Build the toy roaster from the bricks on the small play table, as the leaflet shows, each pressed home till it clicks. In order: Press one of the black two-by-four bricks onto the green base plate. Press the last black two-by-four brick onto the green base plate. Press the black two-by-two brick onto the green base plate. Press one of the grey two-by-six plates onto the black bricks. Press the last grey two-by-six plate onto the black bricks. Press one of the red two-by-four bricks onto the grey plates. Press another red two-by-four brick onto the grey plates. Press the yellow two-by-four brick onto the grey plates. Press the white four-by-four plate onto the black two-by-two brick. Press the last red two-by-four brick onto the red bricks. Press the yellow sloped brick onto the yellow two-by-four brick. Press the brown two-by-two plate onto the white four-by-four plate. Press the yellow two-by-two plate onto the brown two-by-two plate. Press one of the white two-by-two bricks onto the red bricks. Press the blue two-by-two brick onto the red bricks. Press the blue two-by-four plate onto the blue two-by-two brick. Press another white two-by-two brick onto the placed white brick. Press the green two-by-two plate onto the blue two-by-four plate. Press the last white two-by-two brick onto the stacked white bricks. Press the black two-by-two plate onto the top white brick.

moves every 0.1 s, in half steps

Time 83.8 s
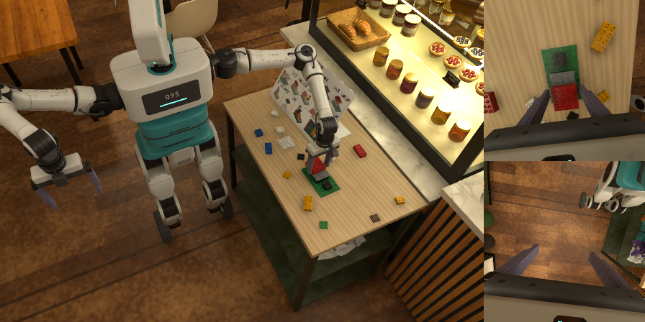C553 R367751406500600500592500540128e313693457 L574828488500600501410501457076e557736556

L500480500
L498464496500496500508
L492464475500480500500
L485474450500462500500
L481486434500454500500
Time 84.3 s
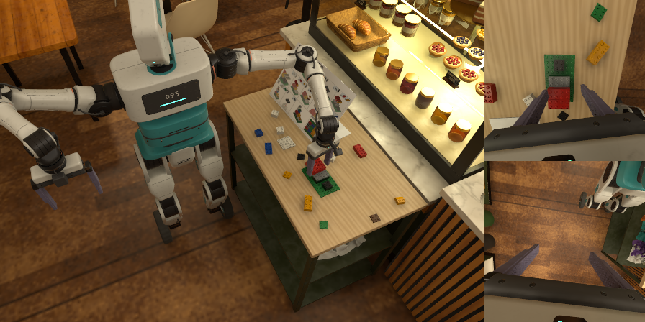C553 R367751406500600500592500540128e313693457 L572820480500600500420500440084e557735553

L479498432500452500500
L477504431500452500500
L475508431500452500500
L475512433500452500500
L476514435500454500500
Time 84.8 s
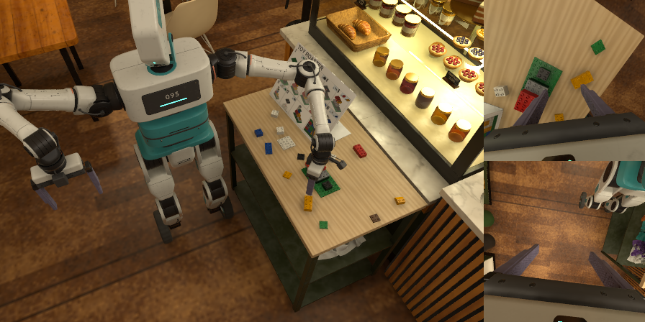C553 R367751406500600500592500540128e313693457 L566822461500600501456501410084e557739535

L476516437498456500500
L477516445498460500500e489508445
L484516460500468498500e490504459
L492516475500478498500
L497510488498490500500
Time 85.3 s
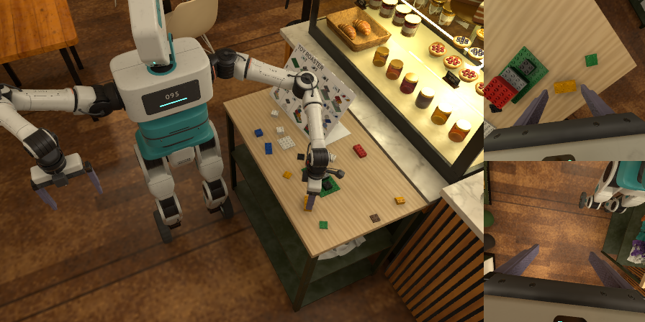C553 R367751406500600500592500540128e313693457 L561826450500600501485501401084e555741522

hold
hold
hold
L498518500
L498536500
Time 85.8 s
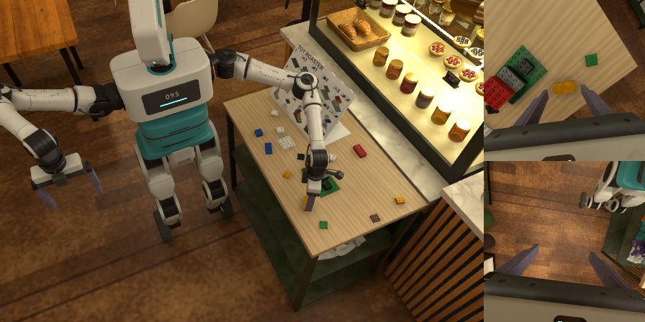C553 R367751406500600500592500540128e313693457 L561829449500600500485500401084e554742522

L500538500
L500532502
L500522500
L500514500500500500460
L500508500500500500460
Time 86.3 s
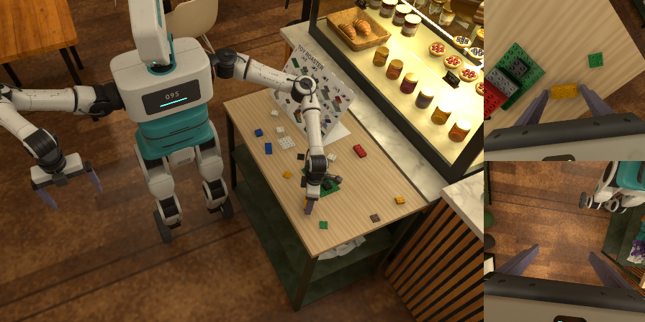C553 R367751406500600500592500540128e313693457 L561836450500600500485500401084e553745521

L500502500500500500460
hold
L500500500500500500460
L500500500500500500490
L500496500500500500490
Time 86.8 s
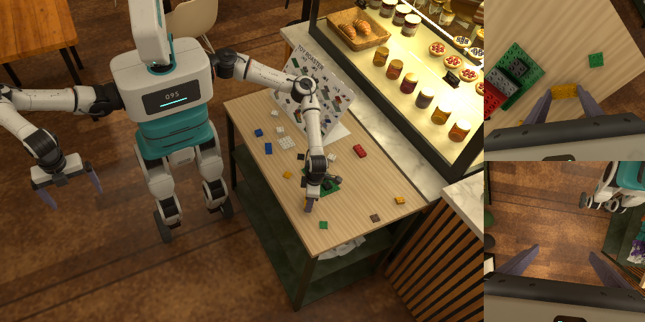C553 R367751406500600500592500540128e313693457 L561836450500600500485500401063e553746521

L500474500500500500490
L502454502500504500500
L510454519500522500500
L522466538500538500500
L529478549500546500500
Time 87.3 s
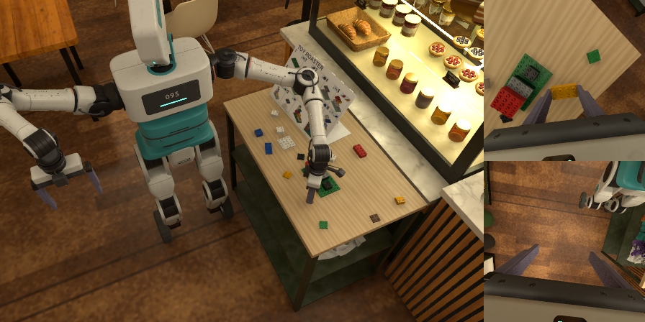C553 R367751406500600500592500540128e313693457 L564826455500600500465500406063e556741527

L531484551500548500500
L531484553502548500500
L531484553502548500500
L531484555500546500500
L529484555500546502500
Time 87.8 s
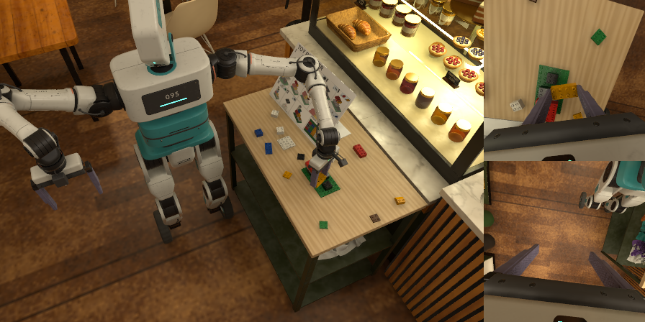C553 R367751406500600500592500540128e313693457 L572822469501600500430500429063e558738541

L525486551500544500500
L521490546502540500500
L518496536502532500500
L512502523500522500500
L505502513500510500500
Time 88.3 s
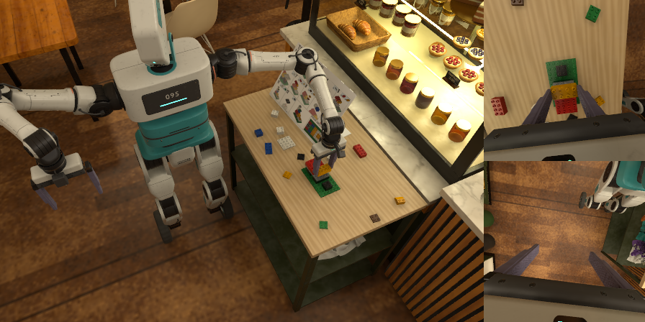C553 R367751406500600500592500540128e313693457 L578820480500600500410500457063e557736551

hold
hold
hold
L502506498
L502512496
L500520496
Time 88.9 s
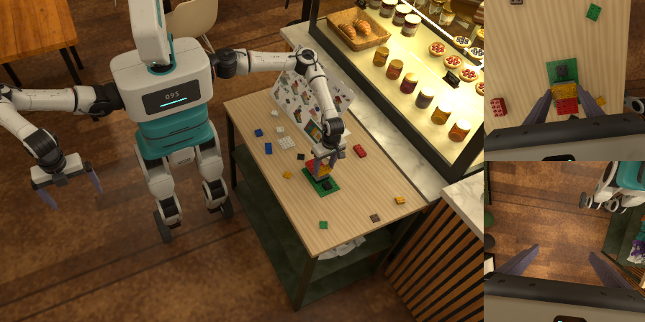C553 R367751406500600500592500540128e313693457 L578822480500600500410500457063e557736550

L500526500
L500524502
L500516502
L500510502
hold
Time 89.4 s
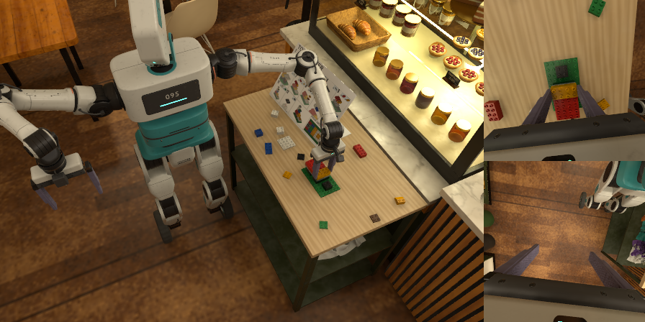C553 R367751406500600500592500540128e313693457 L578827480500600500410500457063e557738549

L500504500
L500508500
L498512500500502500500
L498520500
L498524500
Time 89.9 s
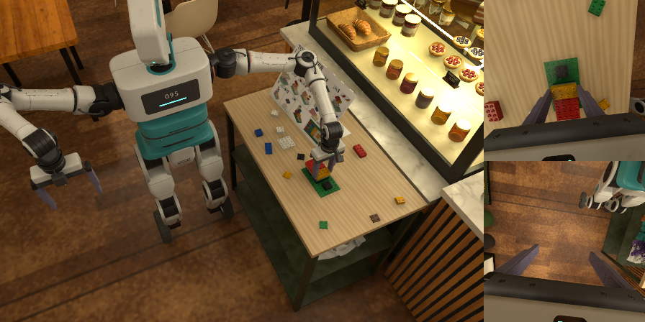C553 R367751406500600500592500540128e313692457 L578827480501600500410501457063e557738549

L500528502
L500532502
L498534502
hold
hold
hold
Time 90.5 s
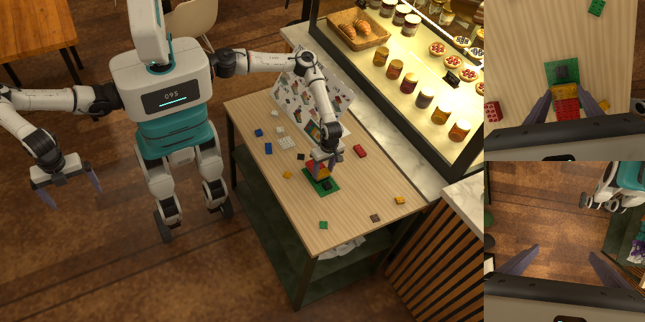C553 R367751407500600500592500540128e313693457 L578827480501600500410501457063e557738549

L498518502
L498504502
L498498502
L498496502
L500494500
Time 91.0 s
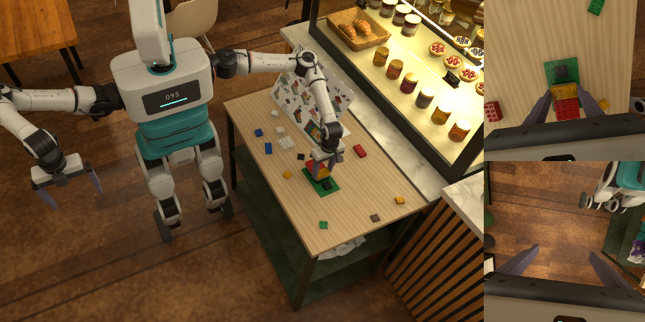C553 R368751406500600500592500540128e313693457 L578827480500600500409500458063e557738550

hold
hold
hold
L500502500
L500504500500498500500
L500506500
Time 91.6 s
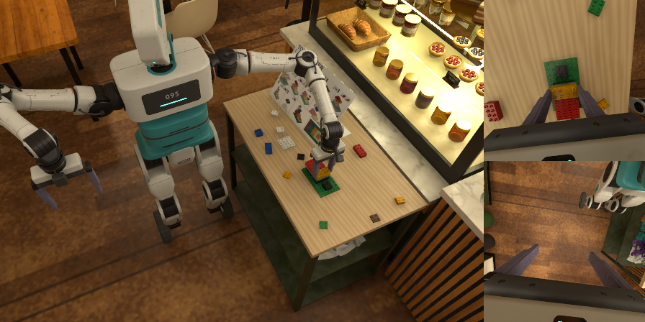C553 R367751406500600500592500540128e313693457 L578827480500600500410500457063e557738550

L498508500e500496500
L498514500e500496496
L500518500
L500522500
L500526500
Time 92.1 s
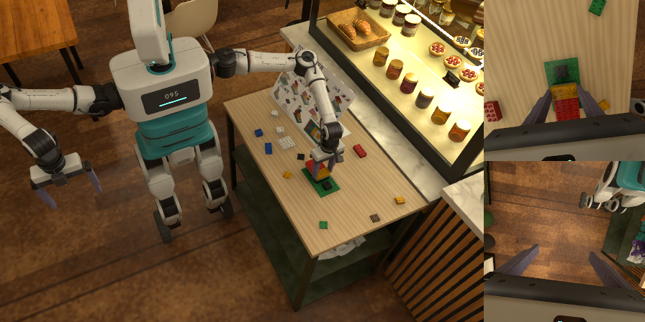C553 R367751406500600500592500540128e313692457 L578828480501600500410501457063e557737549

L500530500
L500526500
hold
L500528500
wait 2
L500514500
L500502500500500502513
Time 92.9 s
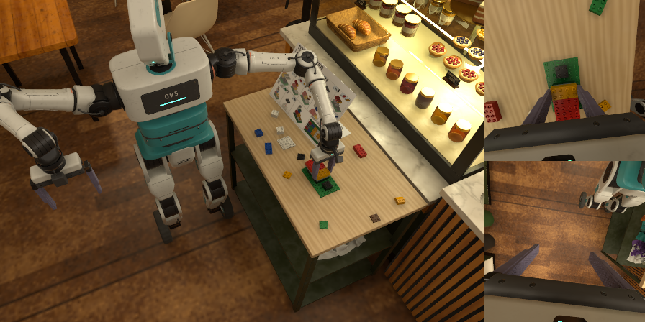C553 R367751406500600500592500540128e313693457 L578828480501600500410501457063e557738549

L500500500
hold
hold
hold
hold
L500496500
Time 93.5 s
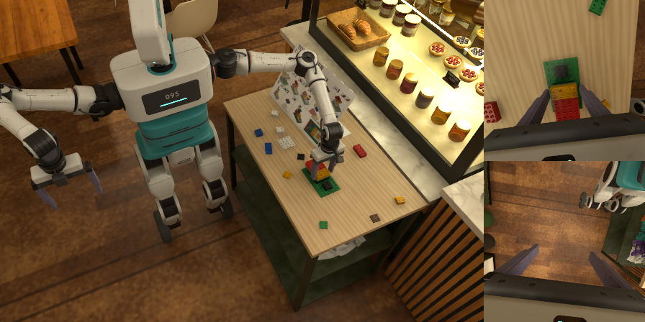C553 R367751406500600500592500540128e313692457 L578828480500600500410500457076e557738549

L500480500
L495462506500500500508
L476462536
L457470568
L447484585
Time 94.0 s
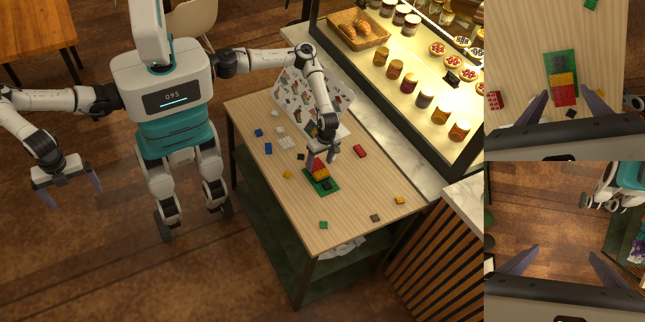C553 R367751406500600500592500540128e313692457 L574821486500600500410500457084e556734559

L443498591
L443508591
L441512589
L441514589e460484576
L443516589
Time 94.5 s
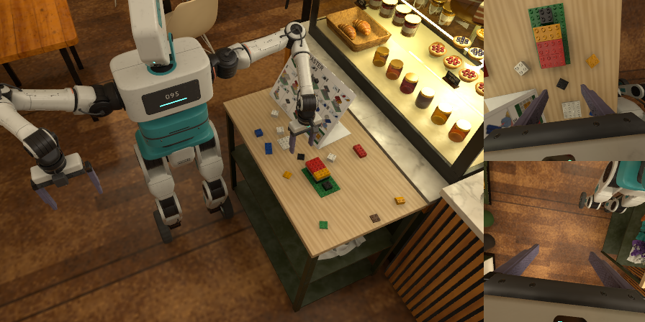C553 R367751406500600500592500540128e313693457 L557822513500600500410500457084e546728583

L447518583
L452518576
L464516557
L476514538
L488510519
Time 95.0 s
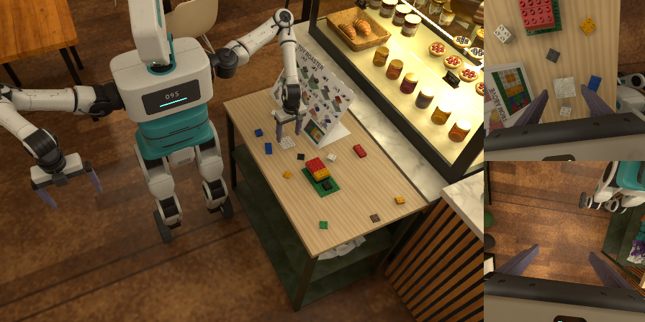C553 R367751406500600500592500540128e313693457 L545826531500600500410500457084e536722596

hold
L500500500
L500500500500502500500
hold
L500500500
L500502500
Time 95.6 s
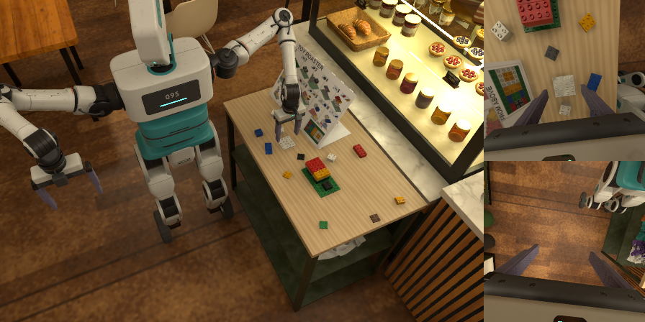C553 R367751406500600500592500540128e313693457 L545826531500600500409500458084e535722596

L500520500
L500538500502498500500
L502542500
L502538500500500500500
L500528500
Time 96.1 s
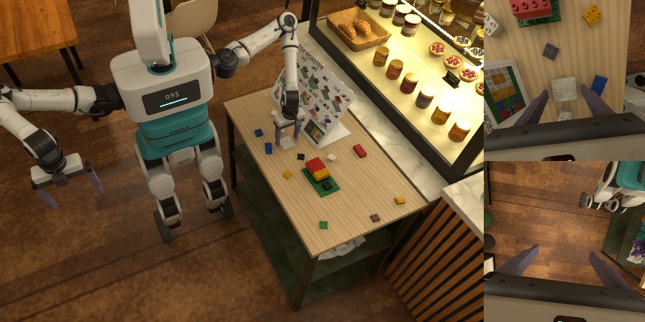C553 R367751406500600500592500540128e313693457 L545835531500600500410500457084e540724592

L500516500
hold
L500502502
L500500502500500500460
L500500500500500500460
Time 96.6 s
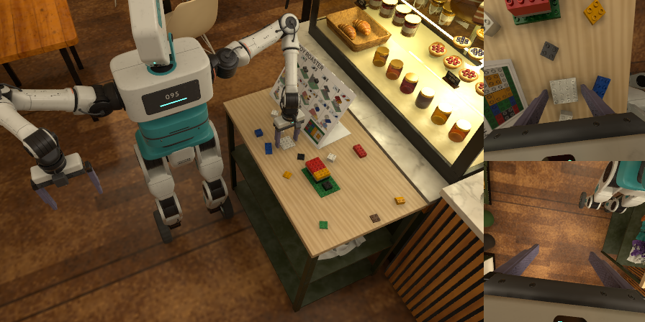C553 R367751406500600500592500540128e313693457 L545837532500600500410500457084e541724591

L500500500500500500460
L500500500
L500500500500500500460
L500500500500500500490
L500496500500500500490e495504508
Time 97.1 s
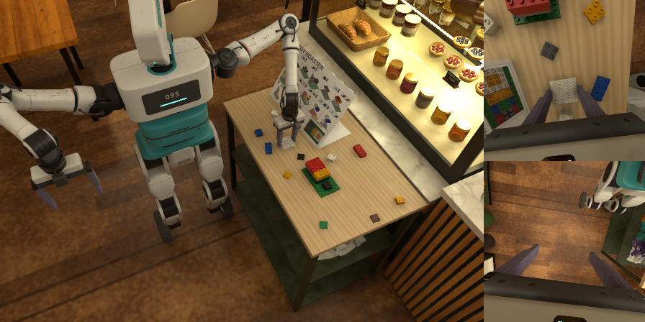C553 R367751406500600500592500540128e313693457 L545837532500600500410500457063e541724591

L500474500500500500490
L504450496
L524438480
L544436462
L546442464
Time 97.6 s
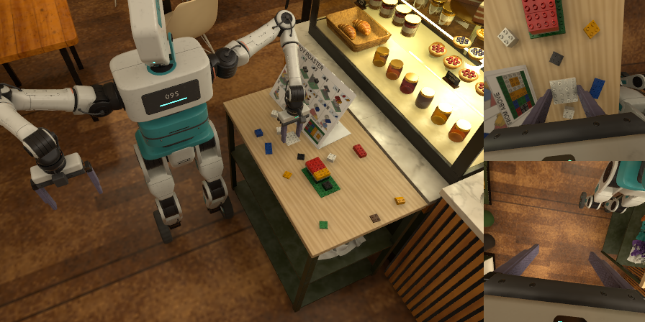C553 R367751406500600500592500540128e313693457 L550824527500600500410500457063e538723594

L537454476500498500500
L520474486
hold
L502500500
hold
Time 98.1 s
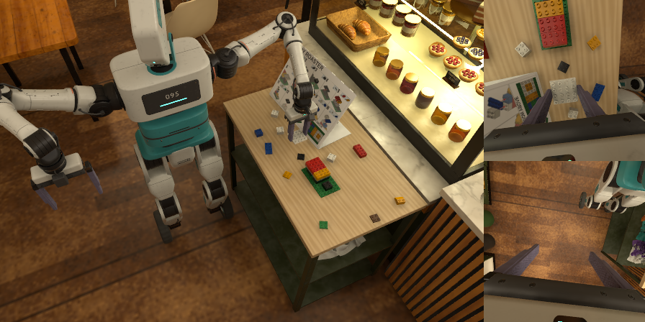C553 R367751406500600500592500540128e313693457 L555818524500600500410500456063e539724592

B501500500
B508500500
B519500500
B532500500
B544500499
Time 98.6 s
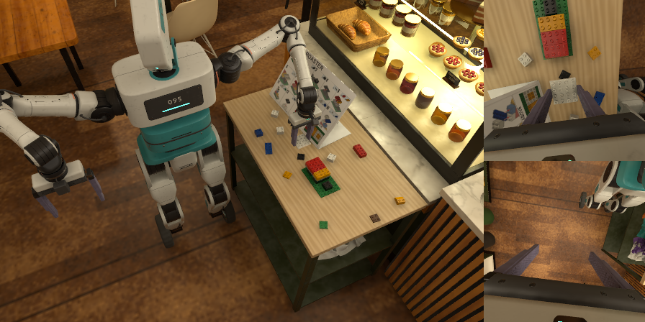C553 R371751397500600500592500540128e316693450 L559818515500600500410500456063e542724586

B553500499
B558500499
B560500500
B558500500
B553500499
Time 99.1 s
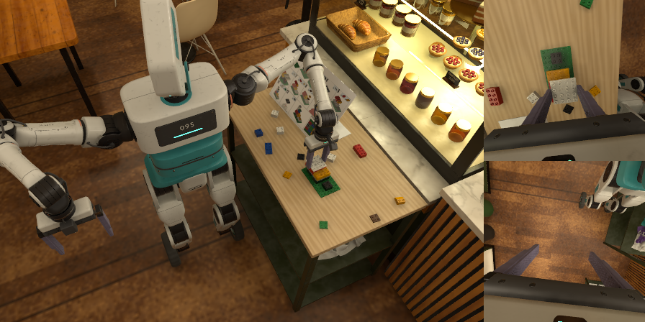C553 R384751367500600500592500540128e329693421 L573818485500600500410500457063e555724556

B546500499
B536500500
B524500500
B510500500
hold
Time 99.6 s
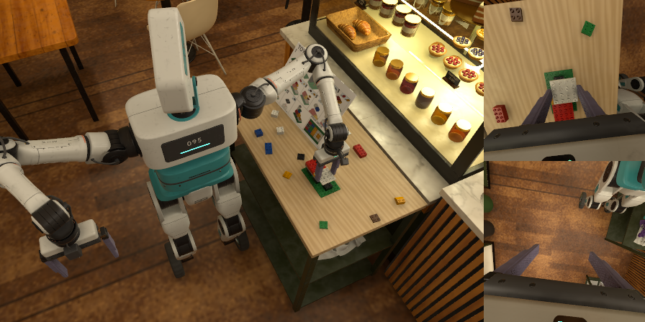C553 R390751354500600500592500540128e336692405 L578818471500600500410500457063e562724540

hold
hold
hold
hold
hold
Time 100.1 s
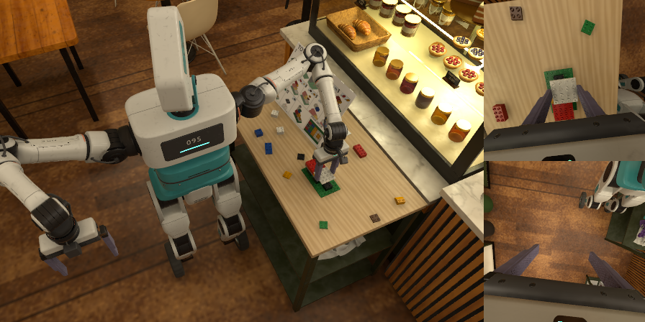C553 R390751355500600500592500540128e335693406 L578818472500600500410500457063e562724540

L513506495
L523514490
L523518494
L516516500
hold
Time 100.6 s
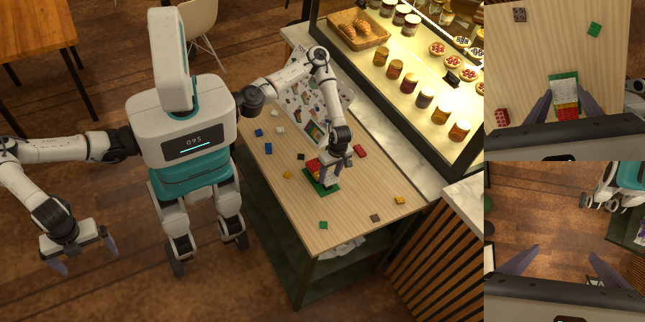C553 R390751355500600500592500540128e335693406 L583821471500600500410500457063e564725538

L502502500
hold
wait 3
L498498502
hold
hold
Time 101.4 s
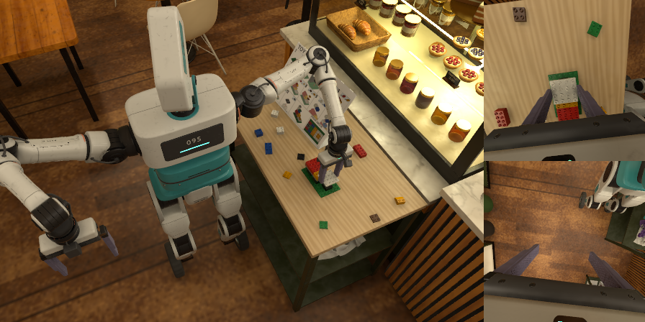C553 R390751355500600500592500540128e335693406 L582821471500600500410500457063e564725538

hold
L503506492
L505510486500502500500
L503508490
L502508498
